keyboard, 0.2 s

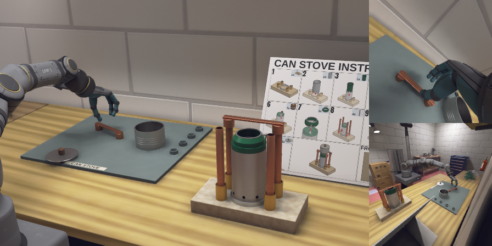R -271 499 1384, 9 99 9, 71 -13 69, 32, tips 13 17 104, 17 62 105, 3 62 105. Base. Camera 573, -2 36 93, 100 5 0

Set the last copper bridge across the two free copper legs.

> d2 f12 w1
